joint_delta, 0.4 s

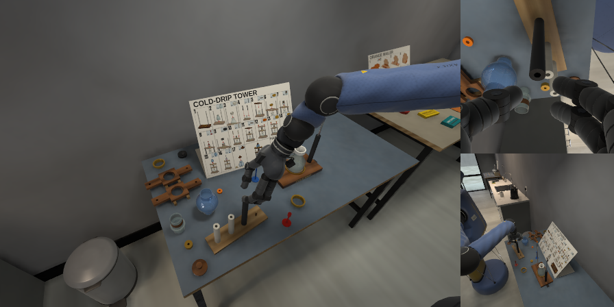R joints 105 59 -112 135 -52 7 -16, 533 -149 220, -2 47 -88, -100 -5 0, 31, tips 0 -28 176, 15 26 178, -15 26 178. Torso joints 673. Base. Head -10 43. Camera 137 -22 774, 72 -13 -69, -18 -98 0

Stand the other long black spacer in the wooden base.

R474497494486511485485500t500500500i500500500m500500500 B500500500
